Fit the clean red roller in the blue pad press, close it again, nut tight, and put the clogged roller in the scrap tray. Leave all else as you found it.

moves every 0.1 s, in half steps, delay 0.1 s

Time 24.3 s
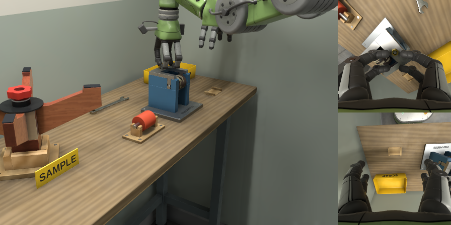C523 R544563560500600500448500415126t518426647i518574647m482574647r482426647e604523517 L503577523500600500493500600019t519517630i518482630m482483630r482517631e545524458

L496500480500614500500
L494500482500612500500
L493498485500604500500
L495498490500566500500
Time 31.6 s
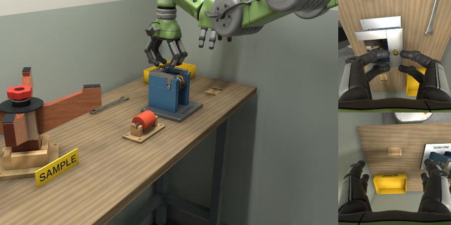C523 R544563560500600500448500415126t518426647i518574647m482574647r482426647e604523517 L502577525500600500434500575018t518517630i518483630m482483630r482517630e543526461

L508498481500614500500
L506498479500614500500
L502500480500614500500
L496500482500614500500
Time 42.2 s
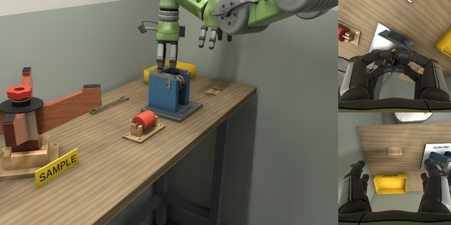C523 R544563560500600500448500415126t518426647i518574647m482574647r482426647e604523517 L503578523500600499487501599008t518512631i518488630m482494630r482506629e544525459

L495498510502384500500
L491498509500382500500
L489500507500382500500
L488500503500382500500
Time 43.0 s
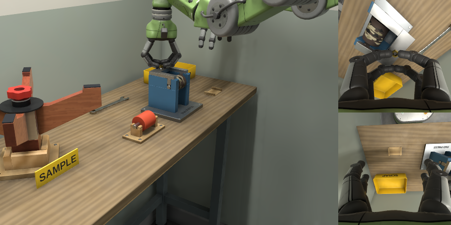C523 R544563560500600500448500415126t518426647i518574647m482574647r482426647e604523516 L497578527500600500405500470008t518512631i518488630m482494630r482506629e540527463

L491498485500382500500
L492500483500384500500
L494500480500384500500
L498498480500384500500
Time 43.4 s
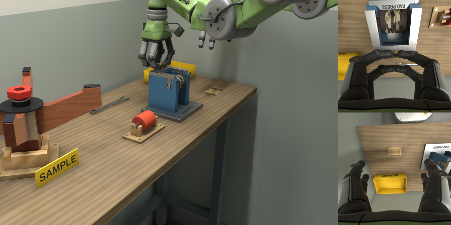C523 R544563560500600500448500415126t518426647i518574647m482574647r482426647e604523516 L494578524500600500462500407008t518512631i518488630m482494630r482506629e539529462

L502498480500384500500
L506500479500384500500
L510500479500384500500
L512498481500384500500
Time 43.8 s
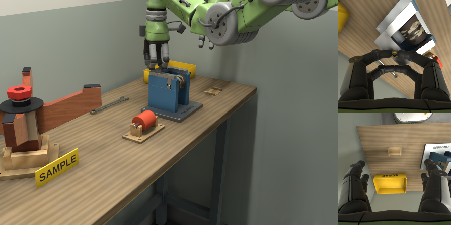C523 R544563559500600500448500415126t518426647i518574647m482574647r482426647e604523516 L494578520500600500547500412008t518511631i518487631m482494630r482506629e540532460

L517500484500384500500
L517500488500392500500
L511500491500432500500
L506498495500476500500
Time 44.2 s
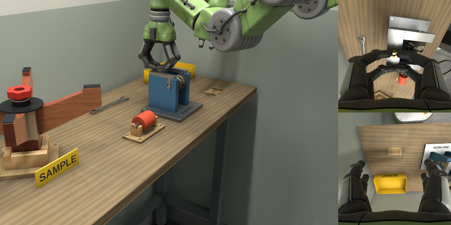C523 R544563560500600500448500415126t518426647i518574647m482574647r482426647e604523517 L497578518500600500594500465008t518511630i518487631m482494630r482506629e541535458

hold
hold
Rt500503500i500497500m500497500r500502500 L502490498e497510506
Rt500508500i500492500m500492500r500508500 L502480496e495508506
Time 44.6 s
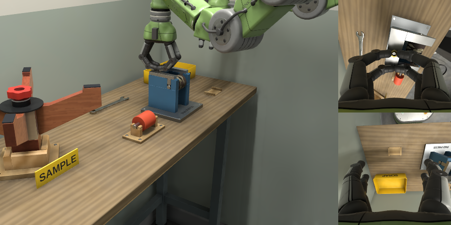C523 R544563560500600500448500415126t518427647i518573647m482573647r482427647e604524517 L497577518500600500594500466008t518511630i518487631m482494630r482506629e541536458

Rt500512500i500488500m500488500r500512500 L501464492500506500500
R500496498t500510500i500490500m500490500r500511500 L499452484500514500500
R493498491t500502501i500495501m500495501r500505501 L495460464500522500500
R484498481t500515502i500476502m500476502r500524502 L491472445500526500500
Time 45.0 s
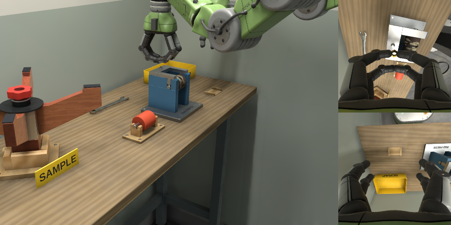C523 R543563559500600500448500415106t518438647i518561647m482561647r482439647e603524517 L497569514500600500590500457008t518511630i518487631m482494630r482506629e541534457

R469498467t500498499i500499499m500499499r500501499 L488484427500532500500
R456498452t500499498 L487492419498536500500
R440498437t500495498 L489496419498536500500
R429498428500498500500i500505499m500505499r500495499 L487498421498538500500
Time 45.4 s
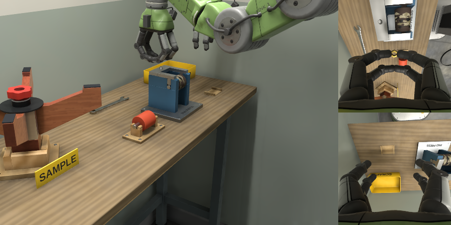C523 R534563549500600500447500415102t518440647i518558647m482558647r482442647e599524516 L494567498499600500577501436008t518511630i518487631m482494630r482506629e544532446

R425498424 L487498425498538500500
R425498424 L488498427500538500500
R425498424 L490496427500538498500
R427498424498498502500 L490496429498536498500
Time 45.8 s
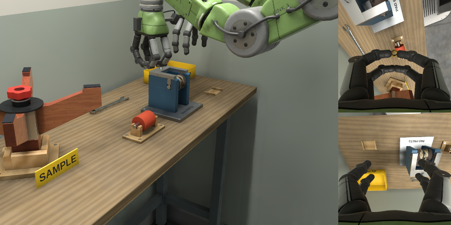C523 R517563533501600500448501414103t518441646i518559647m482559647r482441647e587524515 L491566482500600501555501417008t518511630i518487631m482494630r482506629e548531437

R434502431 L490496429498536500500
R443510443 L490496429498538500500
R460528459 L490496429498538500500
R478546476 L492498430498538500500
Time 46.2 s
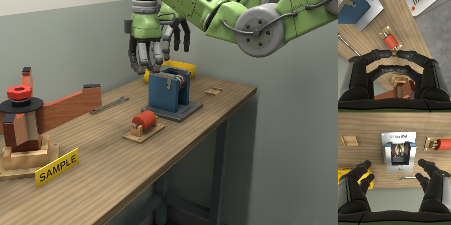C523 R504566521501600500449501414103t518441646i518559647m482559647r482441647e577526512 L488565466500600500530500405008t518511630i518487631m482494630r482506629e552529430

R491552491 L492496430500538500500
R500548498 L492496428500536500500
R502536502 L489496425498536502500
R504522502 L489496423498538502500
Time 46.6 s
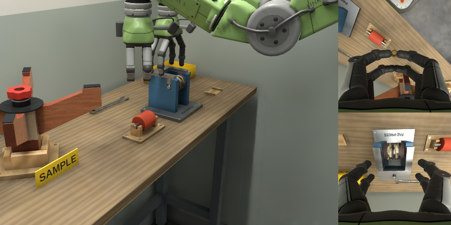C523 R503576519501600500449500414103t518441646i518559647m482559647r482441647e577531511 L486565450500600501502501400008t518511630i518487631m482494630r482506629e555527426

R504510502 L489496421498538500500
L489496421498536500500
R502498500 L489496425498532500500
R502498500 L490494437498526500500
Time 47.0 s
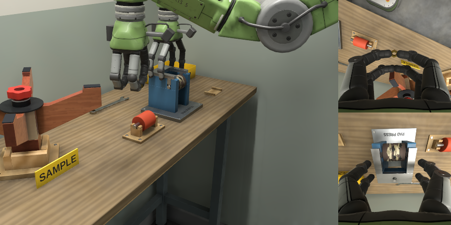C523 R503577519500600500449500414103t518441646i518559647m482559647r482441647e577532511 L483564433500600501476501403008t518511630i518487631m482494630r482506629e556524423

Re498502500 L494496454498518500500e499478494
L498498472498512500500
L501498486
hold
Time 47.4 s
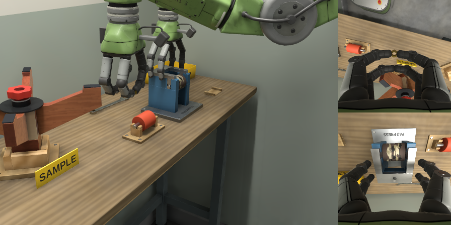C523 R503577519500600500449500414103t518441646i518559647m482559647r482441647e577532511 L481564426500600500466500406008t518511630i518487631m482494630r482506629e556521422

hold
hold
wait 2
R502498502 L504498504
Re508470499
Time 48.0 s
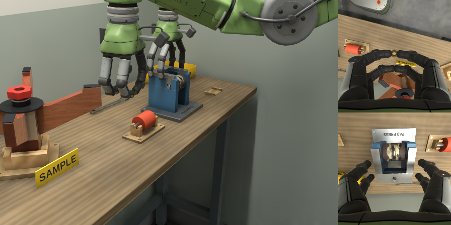C523 R503577519500600500449500414103t518441646i518559647m482559647r482441647e577532511 L481564426500600500466500406008t518511630i518487631m482494630r482506629e556521422

Re508470499
hold
hold
R502500502500498500500t500508500i500495500m500495500r500505500
hold
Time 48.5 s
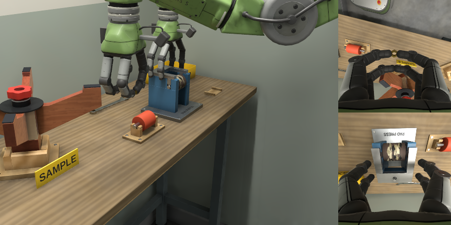C523 R503577520500600500449500414101t518442647i518559647m482559647r482441647e577532511 L482564426500600500466500406008t518511630i518487631m482494630r482506629e556521422

R500498502t500506500i500495500m500495500r500505500
Rt500501500i500495500m500495500r500505500
Ri500495500m500495500r500505500
Ri500495500m500495500r500505500
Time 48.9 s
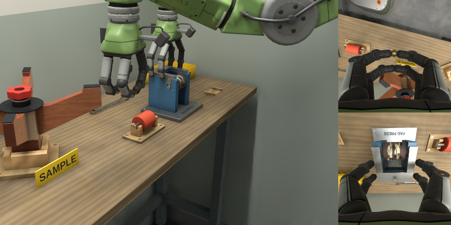C523 R502577520500600500450500414089t518448647i518552646m482552646r482448646e577532511 L481564426500600500466500406008t518511630i518487631m482494630r482506629e556521422

Rt500502500i500495500m500495500r500505500
Rt500503500i500499500m500499500r500501500
Rt500504500
Rt500500501i500497500m500498500r500503500
Rt500514500i500475499m500475499r500525499
Rt500530496i500454491m500454491r500546491 Li500510494
Rt500541490i500441481m500441481r500559481
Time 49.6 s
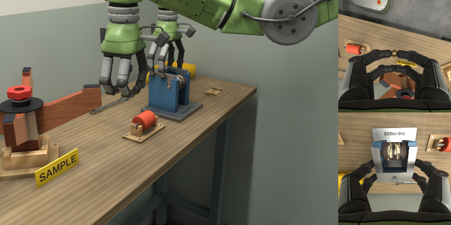C523 R502577520500600500450500414082t518451647i518549647m482548647r482450646e577532511 L482564426500600500466500406008t518511630i518487631m482494630r482506629e556521422

Rm500443481
Ri500443481
Li500509496
Rt500539491
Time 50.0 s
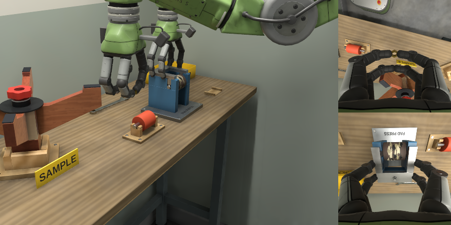C523 R502577520500600500450500414081t518452646i518549646m482548647r482451646e577532511 L482564426500600500466500406008t518511631i518487630m482494630r482506629e556521422

hold
R504490500
R504482500
R502470500
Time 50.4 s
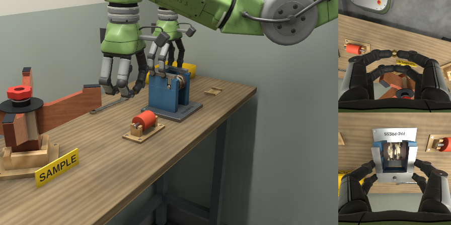C523 R503576520500600500450500414081t518452646i518549646m482548647r482451646e577532511 L481564426500600500466500406008t518511631i518487630m482494630r482506629e556521422

R504462502500498500500
R508450503500492500500
R517448509502484498500
R532462519501472494500
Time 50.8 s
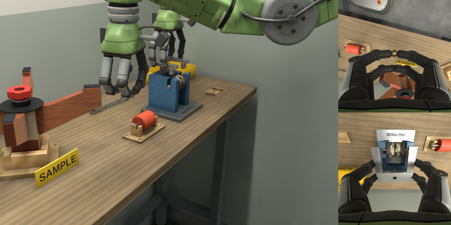C523 R504567521501600500455500411081t518452646i518549646m482548647r482451646e577527512 L482564426500600500466500406008t518511631i518487630m482494630r482506629e556521422

R547482530501462492500
R556492539503454490500
R562496543505448490500
R562498541503444490500
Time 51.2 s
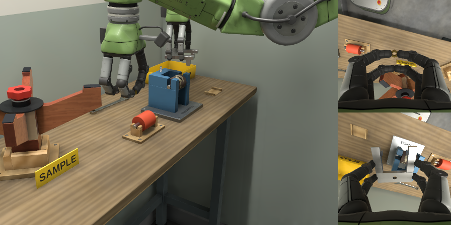C523 R515565528506600503487504401081t518452646i518549646m482548647r482451646e584523513 L481564426500600500466500406008t518511631i518487630m482494630r482506629e556521422

R559500537503444488500
R557504537503444488500
R555512535505444488500
R551524532505446490500
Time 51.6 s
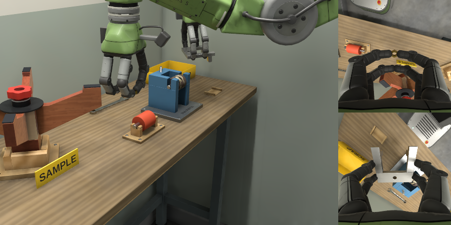C523 R527566537512599510529506405081t518452646i518549646m482548647r482451646e593521513 L482564426500600500466500406008t518511631i518487630m482494630r482506629e556521422

R542536526503448490500
R530552517503446488500
R519564510505446490500
R510572503503446490500
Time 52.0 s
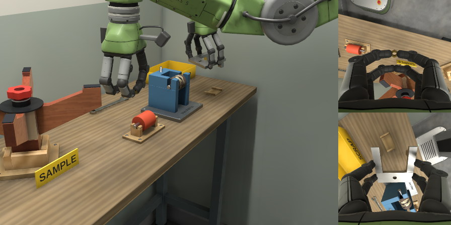C523 R534578541514597517565504424081t518452646i518549646m482548647r482451646e599525511 L482564426500600500466500406008t518511631i518487630m482494630r482506629e556521422

R504576500503448490500e509508493 Le500502500
R502578498503460494500
R502580498502474498500
R502568498502486500500
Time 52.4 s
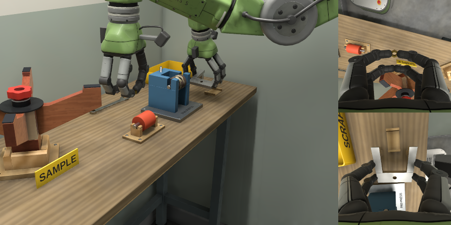C523 R534595541514596523585500448081t518452646i518549646m482548647r482451646e601529510 L482564426500600500466500406008t518511631i518487630m482494630r482506629e556521422

R502548498
R500530500
R502518500
R502506500
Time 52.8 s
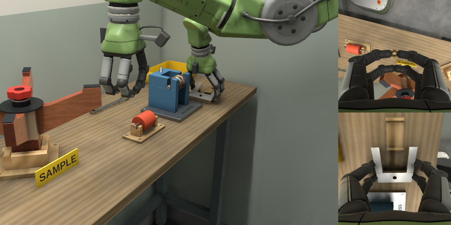C523 R534604541514596524586500450081t518452646i518549646m482548647r482451646e600532510 L482564426500600500466500406008t518511631i518487630m482494630r482506629e556521422

hold
hold
R502500498t500530495i500455489m500455489r500545489
R502500500500498500500t500510500i500484500m500484500r500516500
Rt500499500i500501500m500500501r500499500
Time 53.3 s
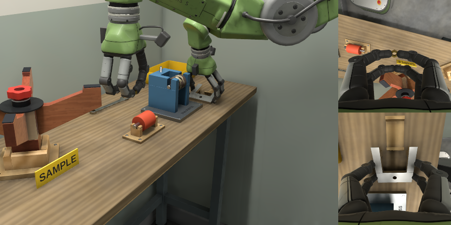C523 R534604541513596524587500450082t518451646i518549647m482548647r482451646e600532510 L482564426500600500466500406008t518511631i518487630m482494630r482506629e556521422

Rt500499500i500501500m500501500r500499500
Rt500499500i500502500m500502500r500499500
R504498498t500499500i500502500m500502500r500499500
R504490498t500495500i500505500m500505500r500496500
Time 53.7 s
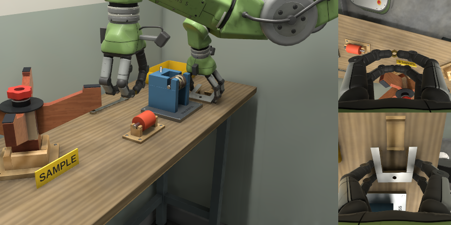C523 R534604541513596524587500450087t518448647i518551647m482551647r482448647e600532510 L482564426500600500466500406008t518511631i518487630m482494630r482506629e556521422

R502478500t500493500i500506500m500506500r500494500
R502458500500500500500t500495500i500504500m500504500
R502440500500500502500t500499500r500498500
R502422500501500510500
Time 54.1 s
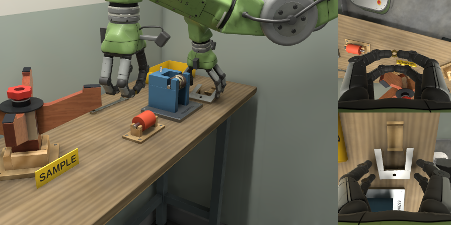C523 R534596541512596524587501450098t518442647i518556647m482556647r482443647e602529510 L482564426500600500466500406008t518511631i518487630m482494630r482506629e556521422

R504412500500498518500t500501500r500501500
R503414494500498522500
R499422488502498522500
R492434479502498522500
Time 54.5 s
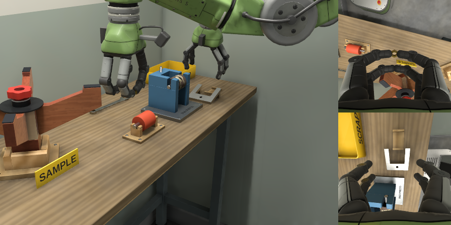C523 R534577540497597525586515452097t518443647i518556647m482556647r482443647e610526508 L482564426500600500466500406008t518511631i518487630m482494630r482506629e556521422

R487446471500498522500
R485458461500498520500
R480468454502498520500
R475480444502498524500
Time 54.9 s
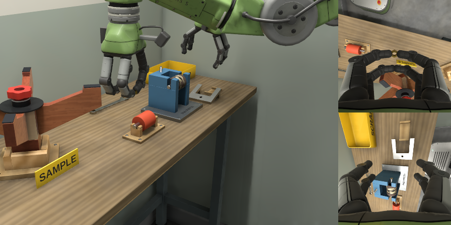C523 R529568532481595526583529453097t518443647i518556647m482556647r482443647e616526507 L482564426500600500466500406008t518511631i518487630m482494630r482506629e556521422

R470490434500496526500
R467498427500496526500e516514501
R466502427500498526500e512512501
R473510440500498520500
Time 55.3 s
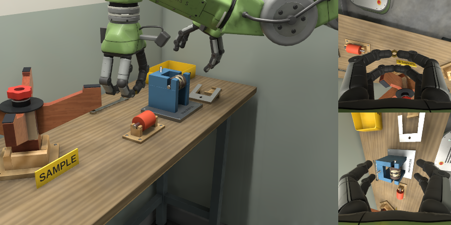C523 R522567517463589526577545455097t518443647i518556647m482556647r482443647e619529507 L482564426500600500466500406008t518511631i518487630m482494630r482506629e556521422

R482518457499498514500
R490522477499498508500
R497520490
R502512498
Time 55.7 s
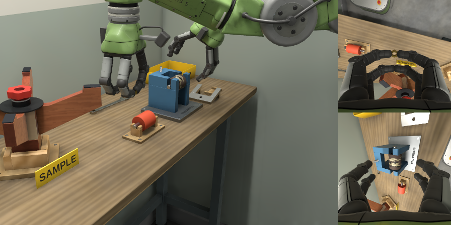C523 R518571511457587526575550456097t518443647i518556647m482556647r482443647e620532507 L482564426500600500466500406008t518511631i518487630m482494630r482506629e556521422

hold
hold
hold
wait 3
R498506502t500506500i500495500m500496500r500506500e496514498
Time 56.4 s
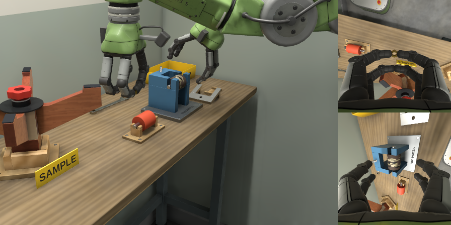C523 R518572511457587526575550456097t518443647i518556647m482556647r482443647e620532507 L482564426500600500466500406008t518511631i518487630m482494630r482506629e556521422

R492512505t500511500i500489500m500490500r500511500e492516499
R488518505t500511500i500488500m500489500r500512500e490508499
R488522505t500508500i500488500m500489500r500512500
R489526507500502500500i500489500m500489500r500512500 L502500500
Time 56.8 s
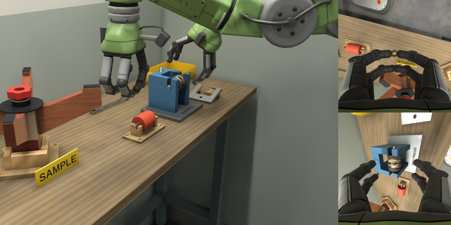C523 R516575512457587525575550456076t518454647i518546647m482547647r482454647e618534507 L482564426500600500466500406008t518511631i518487630m482494630r482506629e556522422

R489526509t500504500i500495500m500495500r500505500
R489526507t500505500i500495500m500495500r500505500 Li499508496
R489524507t500504500m500496500
R491522507t500505500
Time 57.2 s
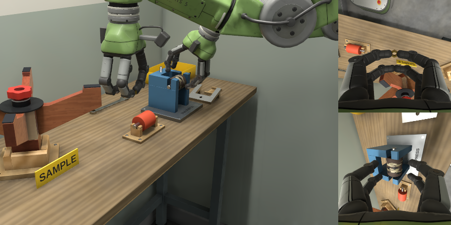C523 R513581513458587526574550455062t518460647i518538647m482539647r482462647e615536506 L481564426500600500466500406008t518511630i518487630m482494630r482506629e556522422

R493520507i500495499m500495499r500505499
R492516505t500512498i500483497m500483497r500517497
R496514504t500502500i500497500m500497500r500503500
R498506502t500499500i500505501m500504500r500495501
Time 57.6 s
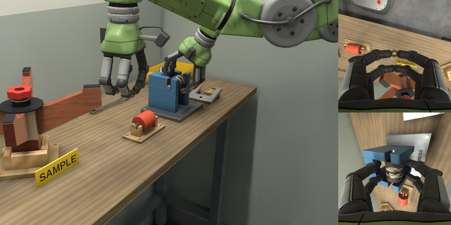C523 R511585515457587526574550455044t518468646i518528645m482529646r482472645e614537506 L481564426500600500466500406008t518511630i518487630m482494630r482506629e556522422

Rt500495501i500509501m500509501r500491501
R502500500m500506500
Ri500502500m500502500r500498500
hold
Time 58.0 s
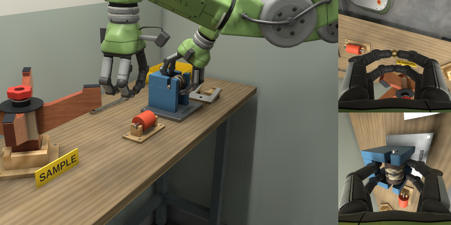C523 R511586515457587526574550455056t518464647i518536646m482536646r482464646e614537506 L481564426500600500466500406008t518511630i518487630m482494630r482506629e556522422

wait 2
Rt500501500i500499500m500499500r500501500
Rt500505500i500495500m500495500r500505500
hold
Rt500505500i500495500m500495500r500505500
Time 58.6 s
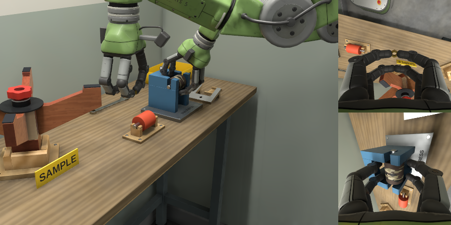C523 R511586515457587526574550455049t518468647i518533646m482533646r482467646e614537506 L481564426500600500466500406008t518511630i518487630m482494630r482506629e556522422

Rt500505500i500495500m500495500r500505500
Rt500505500i500495500m500495500r500505500
Rt500505500i500495500m500495500r500505500
Rt500499500i500495500m500499500r500505500
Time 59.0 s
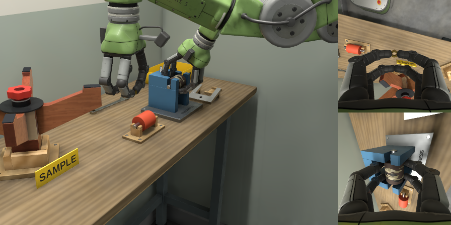C523 R511586515457587526574550455041t518472647i518529647m482529647r482471647e614537506 L481564426500600500466500406008t518511630i518487630m482494630r482506629e556522422

Rt500510497i500486496m500486496r500514496
Rt500525491i500467487m500467487r500533487
Rt500537482i500453473m500452473r500548473
R502492500t500537482i500451472m500451472r500548472
R502484500
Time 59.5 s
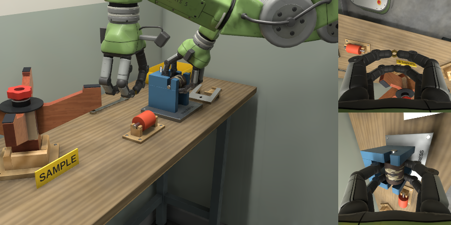C523 R511586515457587526574550455037t518474646i518527646m482527646r482474646e614537506 L481564426500600500466500406008t518511630i518487630m482494630r482506629e556522422

R502468500i500451472r500547473
R502452500t500535483
R502436502
R502424504500500498500
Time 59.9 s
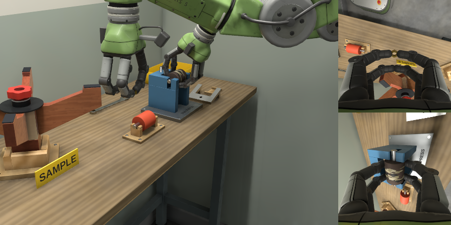C523 R511578515457587526574550455037t518475646i518527646m482527646r482474646e613535506 L481564426500600500466500406008t518511630i518487630m482494630r482506629e556522422

R502430520498500496500
R497448540495500494500
R496474567495500490500
R496492587493500489500
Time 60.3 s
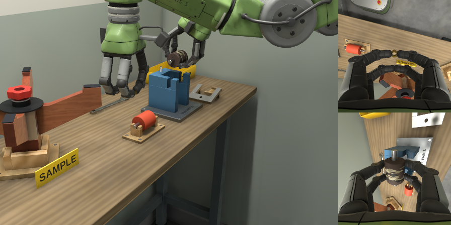C523 R510566521460589523576546454037t518475646i518527646m482527646r482474646e608531507 L482564426500600500466500406008t518511630i518487630m482494630r482506629e556522422

R497502601493500487500
R495504607493500485500
R495504607493500485500
R495504607491500485500
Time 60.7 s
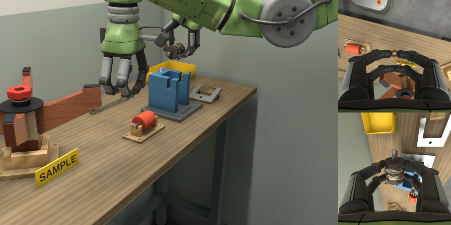C523 R509567543470594517581535452037t518475646i518527646m482527646r482474646e598528513 L481564426500600500466500406008t518511630i518487630m482494630r482506629e556522422

R495504607491500485500
R493504607493500485500
R493504607493500485500
R495506607493500485500
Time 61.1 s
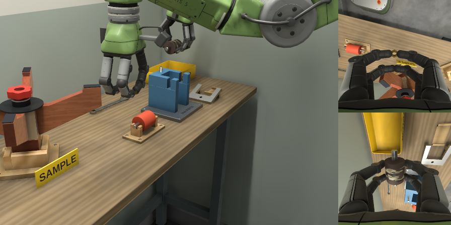C523 R508569566482598510584521450037t518475646i518527646m482527646r482474646e584521526 L481564426500600500466500406008t518511630i518487630m482494630r482506629e556522422

R495514599493500485500
R496528587495500486500
R496548567495500488500
R498570544495500490500
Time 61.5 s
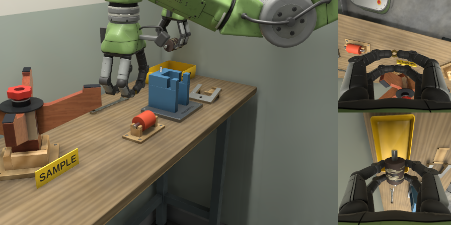C523 R507574587493600504586507450036t518474646i518527646m482527646r482474646e572513540 L481564426500600500466500406008t518511630i518487630m482494630r482506629e556522422

R498584524497500492500
R499592506497502494500 Lt500494496i499508497
R500582498
R502566496502500500500
